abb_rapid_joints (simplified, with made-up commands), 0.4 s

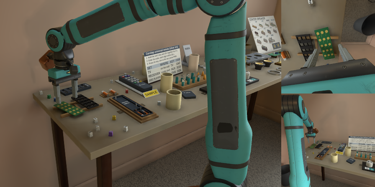R joints -46 4 109 0 66 14, 487 443 66, 0 1 -100, -53 85 0, 65. Camera -440 479 470, 86 -31 -39, -33 -94 3
MoveAbsJ [-46.0,4.3,109.2,0.2,66.1,13.7], v10, fine, tool0;
g_MoveTo 65.1;

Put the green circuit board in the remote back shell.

MoveAbsJ [-45.1,5.8,111.0,0.2,62.9,12.2], v80, fine, tool0;
